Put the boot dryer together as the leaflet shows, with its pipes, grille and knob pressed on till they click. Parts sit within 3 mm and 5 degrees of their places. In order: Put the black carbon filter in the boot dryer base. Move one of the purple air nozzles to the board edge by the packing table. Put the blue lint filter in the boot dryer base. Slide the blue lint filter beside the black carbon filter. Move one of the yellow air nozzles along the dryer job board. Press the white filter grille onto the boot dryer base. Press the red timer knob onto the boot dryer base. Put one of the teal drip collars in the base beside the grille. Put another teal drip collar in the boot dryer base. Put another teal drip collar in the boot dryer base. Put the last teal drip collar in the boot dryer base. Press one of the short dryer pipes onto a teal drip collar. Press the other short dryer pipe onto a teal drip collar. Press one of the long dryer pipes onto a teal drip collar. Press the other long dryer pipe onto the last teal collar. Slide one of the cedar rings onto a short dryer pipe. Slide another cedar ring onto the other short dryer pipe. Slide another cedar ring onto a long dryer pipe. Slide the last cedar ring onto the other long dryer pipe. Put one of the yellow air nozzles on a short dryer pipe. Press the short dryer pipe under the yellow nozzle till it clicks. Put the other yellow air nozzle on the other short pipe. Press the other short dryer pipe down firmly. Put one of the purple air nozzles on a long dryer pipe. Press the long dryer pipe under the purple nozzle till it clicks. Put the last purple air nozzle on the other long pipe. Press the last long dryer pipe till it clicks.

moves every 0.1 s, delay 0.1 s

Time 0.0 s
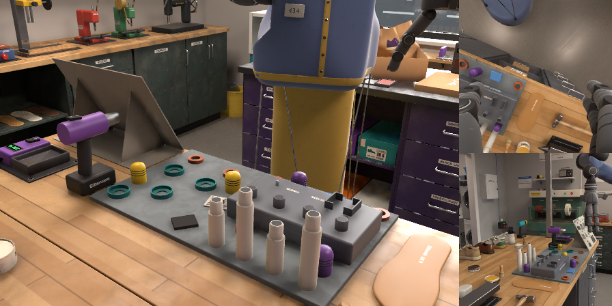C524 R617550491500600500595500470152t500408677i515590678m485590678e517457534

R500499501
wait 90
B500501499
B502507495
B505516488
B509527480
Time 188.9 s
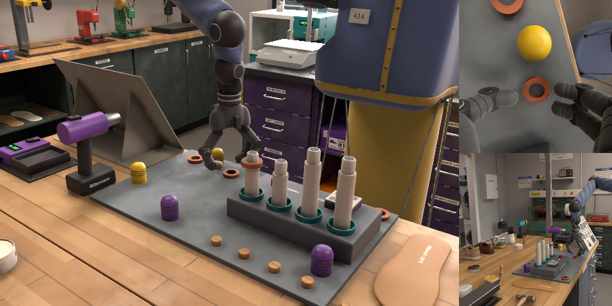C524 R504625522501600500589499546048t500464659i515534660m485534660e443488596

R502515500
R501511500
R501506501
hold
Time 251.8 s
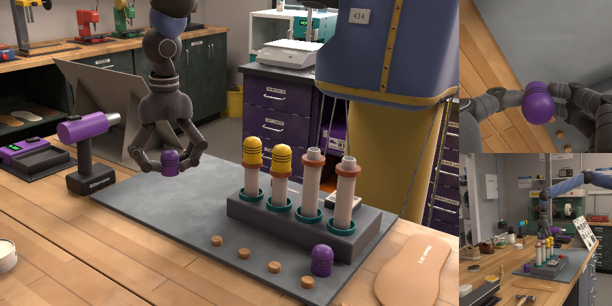C524 R471598468500600498593500538029t500474657i515525660m485526660e455477571

R534461491501500499500e513481489
R543468488e515485484
R548477487e516491479
R551483486e516494477
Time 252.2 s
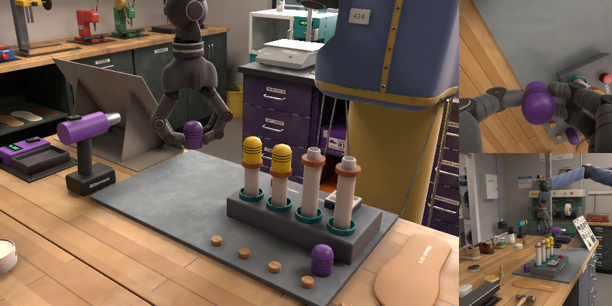C524 R486583464501600499593499538029t500474657i515525660m485526660e461467568

R552487486501500499500e516496476
R554488486e517497475
R553489486500500499500e519495476
R552488486e526483477
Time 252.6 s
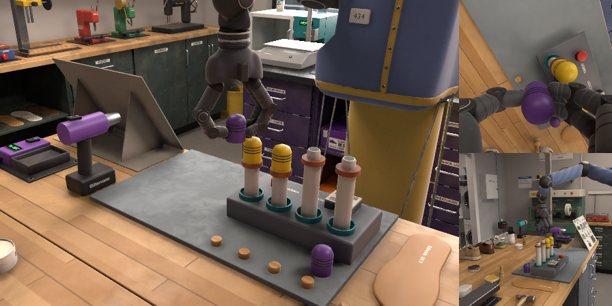C524 R508578458502600500593499538029t500474657i515525660m485526660e468463558

R552487487500500499500e528482477
R554487487e525490476
R552490487500500498500e522498476
R548494487e521501476
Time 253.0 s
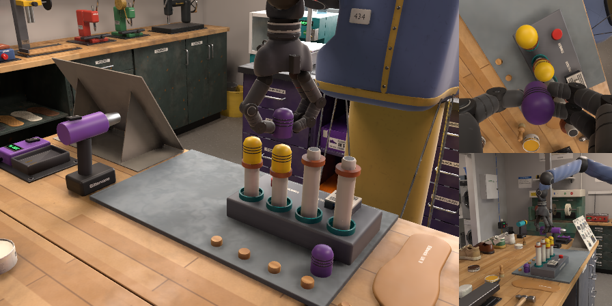C524 R531573452502600500593498537029t500474657i515525660m485526660e480456547

R535505491
R520514495
R508512499
hold
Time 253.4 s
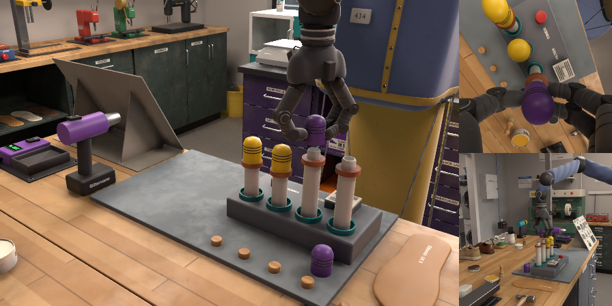C524 R543576448503600500593497537029t500474657i515525660m485526660e487458539

R502499501t500516493i500485493m500483492
hold
hold
hold
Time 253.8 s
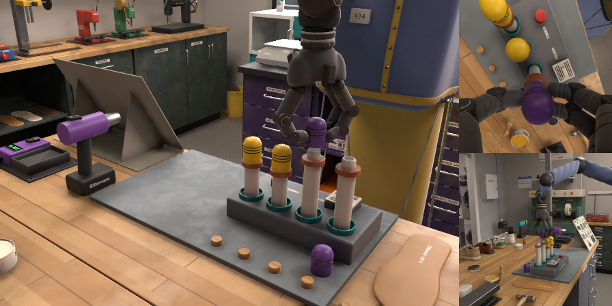C524 R543576448504600500593497538029t500474657i515525660m485526660e486459539

hold
R501500500
hold
R502499500
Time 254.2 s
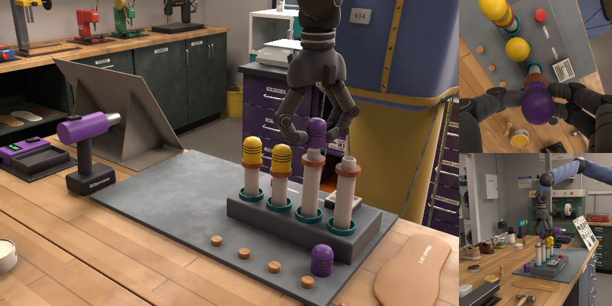C524 R543577448504600500593497538029t500474657i515525660m485526660e486459539

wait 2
R502502501500500499500
R502505501499499499500
R501507500499499499500
R501507500
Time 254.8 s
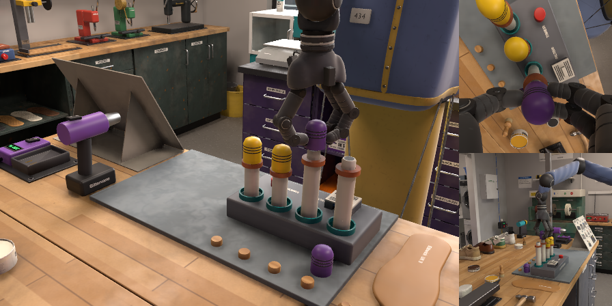C524 R544578448505600499592496538029t500474657i515525660m485526660e485460539

R501508500
R502508501
R502506501
R502505500
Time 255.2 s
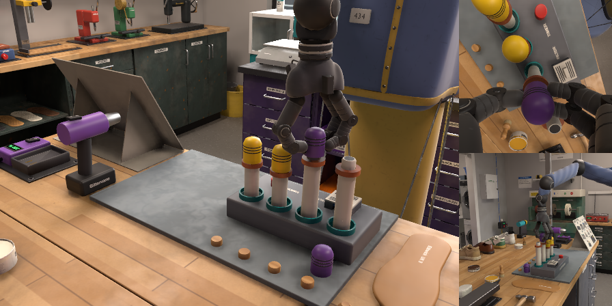C524 R544582448505600499592495538029t500474657i515525660m485526660e484463538

hold
hold
hold
hold
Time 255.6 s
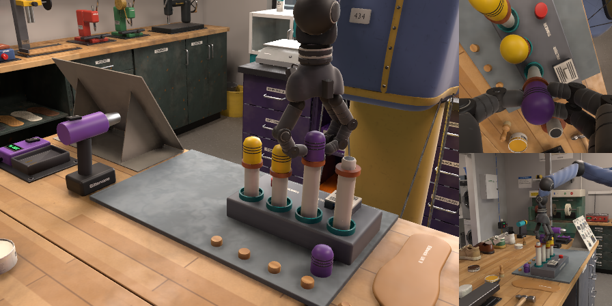C524 R544583448505600499592495538029t500474657i515525660m485526660e484464538

Rt500512496i500488495m500487494
Rt500504498i500496498m500495498
Rt500499500i500501500m500501500
Rt500498500i500502500m500502500
Rt500497500i500504500m500503500
Rt500496500i500504500m500504500
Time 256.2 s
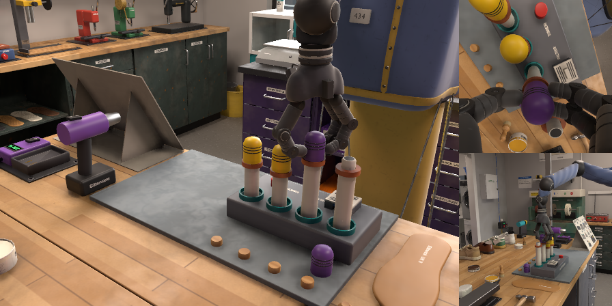C524 R544583448505600499592495538033t500472658i515526660m485528660e484464538

R501499501t500490504i500512506m500511506
Rt500490506i500510506m500509506
hold
Rt500497503
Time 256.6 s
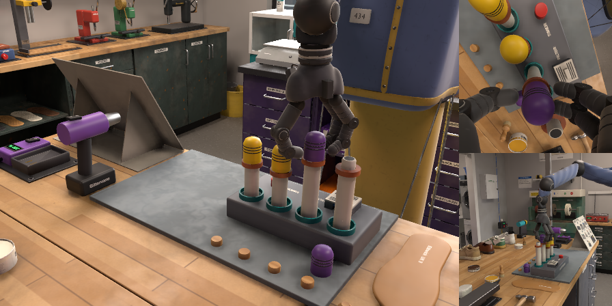C524 R544584448505600499592495538047t500465660i515534663m485535664e484464538

R502500500
R502506500500500501500
R502514500500500502500
R502519500501500503500e506509490
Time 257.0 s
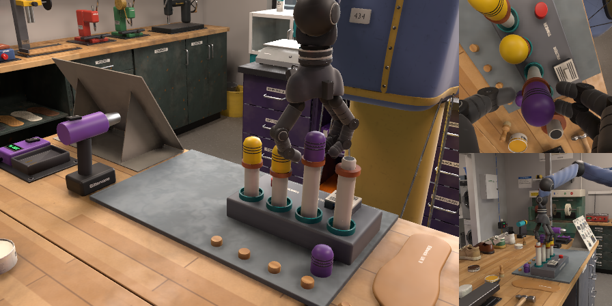C524 R544585448505600499592496538056t500460664i515538666m485538666e484465537

R502521500501500503500e507510489
R503519500500500502500e505510491
R502515501500500502500e502510493
R501508501e501508495
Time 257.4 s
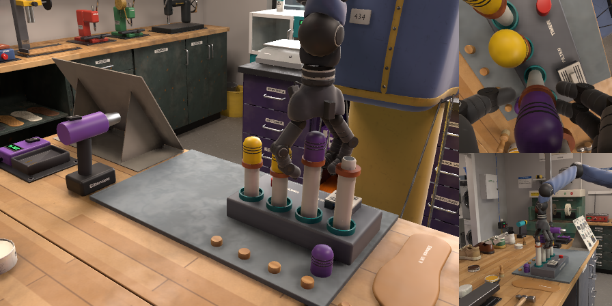C524 R544594448502600500592498538056t500460664i515538666m485538666e487468534

Re501503498
hold
hold
hold
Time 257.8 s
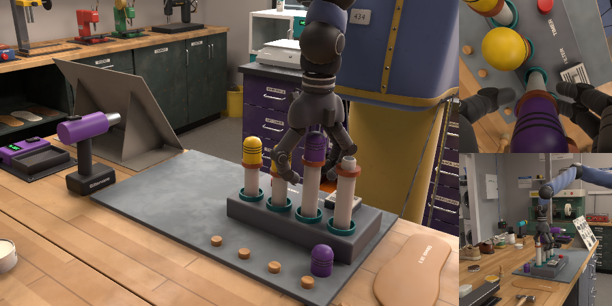C524 R544596448501600500592499538056t500460664i515538666m485538666e487469533

hold
Rt500509494i500491494m500492494
Rt500512494i500488494m500488494
Ri500489496
Rt500505499i500490499m500491499
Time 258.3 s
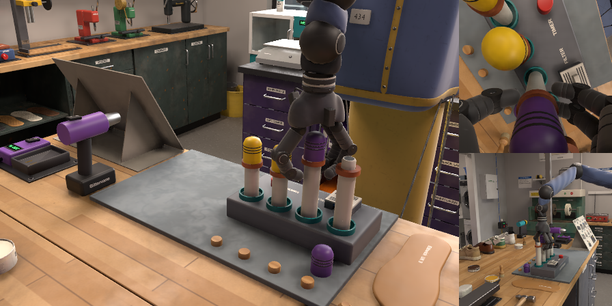C524 R544596448501600500592499538041t500467660i515531661m485531661e487469533

Ri500489500m500489500
Rt500502500i500495500m500495500
Rt500507500i500495500m500495500
Rt500505500i500500499m500500499
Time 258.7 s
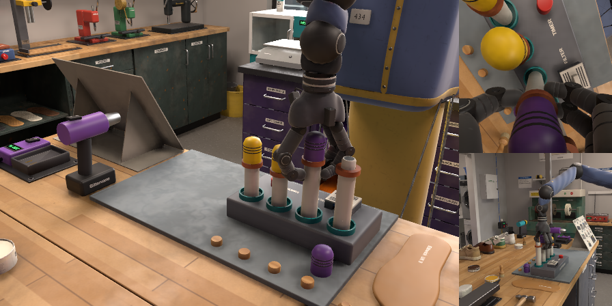C524 R544596448501600500592499538026t500473659i515521661m485521661e487469533

Rt500505497i500494497m500493497
Rt500511493i500487493m500487493
Rt500517490i500482491m500482491
Ri500483492
R501498500t500518490i500482491m500482491
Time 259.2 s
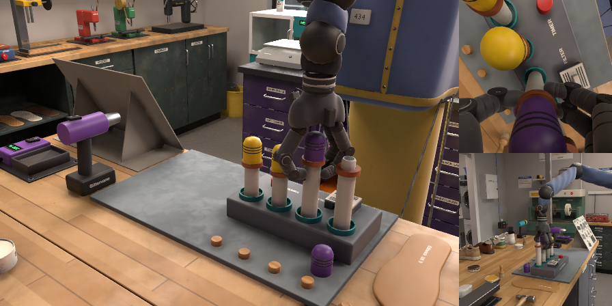C524 R544596448501600500592499538023t500475658i515520660m485521660e487469533

R501495500
R501494500
hold
R501496500
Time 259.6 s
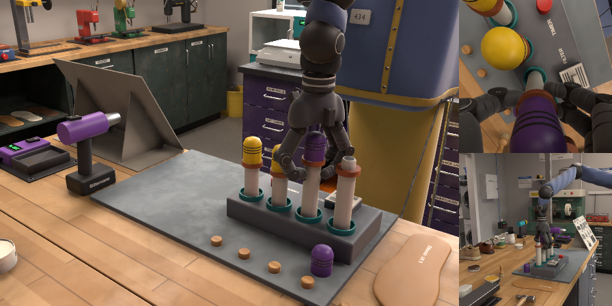C524 R544596448501600500592499538023t500475658i515520661m485520661e487469533

R501499500
R501502500
R501506500t500517491i500483491m500483491
R501508500
R501509500
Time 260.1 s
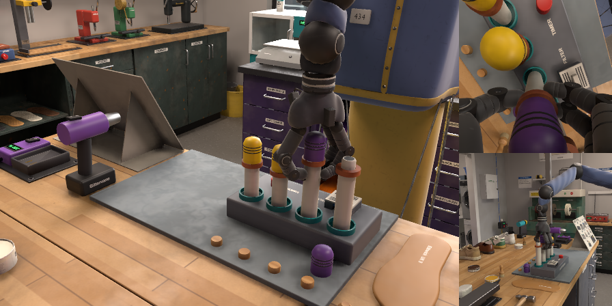C524 R544596448501600500592499538023t500475658i515520660m485520660e487470533

R500510500
hold
hold
R500504500
R500500500
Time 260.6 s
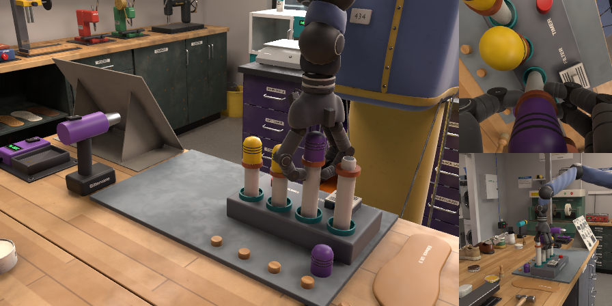C524 R544596448502600500592499539023t500475657i515520659m485520660e487470533

R501498500
R501496500
R501496501
hold
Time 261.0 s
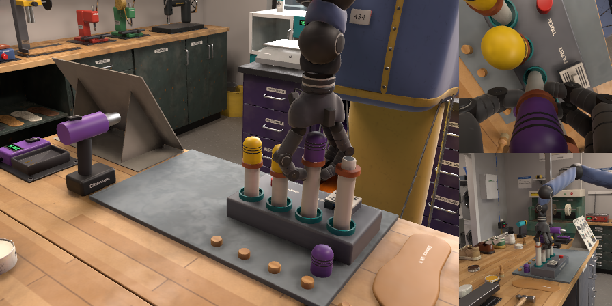C524 R544596448501600500592499538023t500475658i515520660m485520661e487470533

hold
hold
R501498500
R501497500
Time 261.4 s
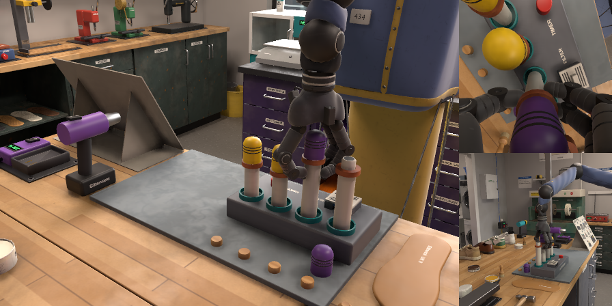C524 R544595448501600500592499538023t500475658i515520660m485520661e487470533

hold
hold
R501502500
R501505500
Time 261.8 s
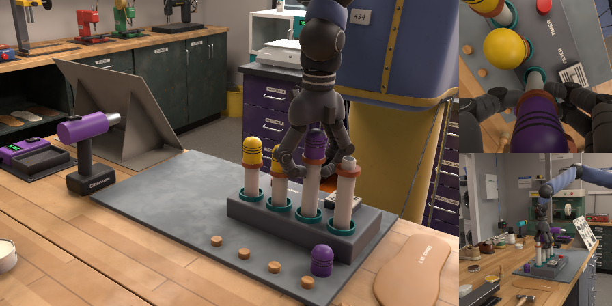C524 R544595448501600500592499538023t500475658i515520660m485520661e487469533

R501507500
R501508500
R501509501
R500510501
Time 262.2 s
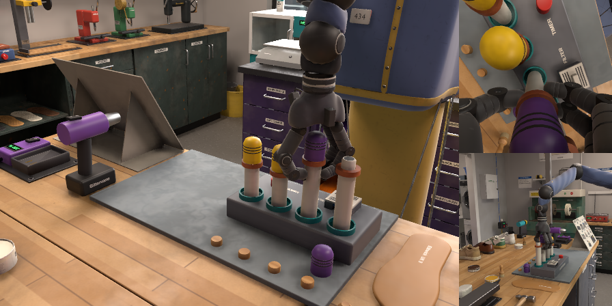C524 R544596448501600500592499538023t500475658i515520660m485520660e487470533

R500510500
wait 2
R501505500
R501500500
R501498500
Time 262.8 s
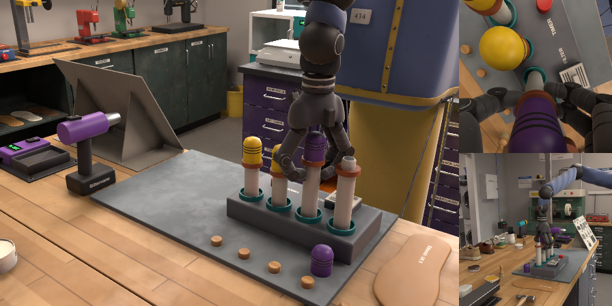C524 R544596448501600500592499538023t500475658i515520660m485520660e486471533

R501496500
hold
hold
Rt500514493i500486493m500486493
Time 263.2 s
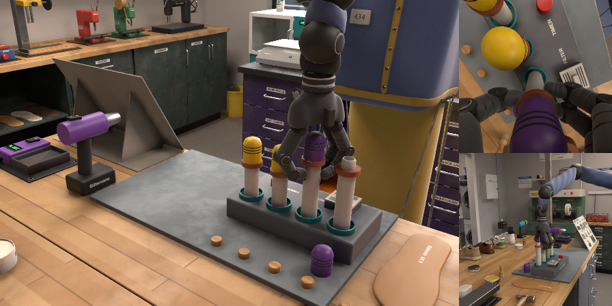C524 R544596448501600500592499538023t500476658i515520661m485521661e486470533

Rt500505498i500495498m500495498
Rt500499500i500501500m500501500
Rt500498500i500502500m500502500
Rt500497499i500503499m500503499
Rt500496499i500504499m500504499
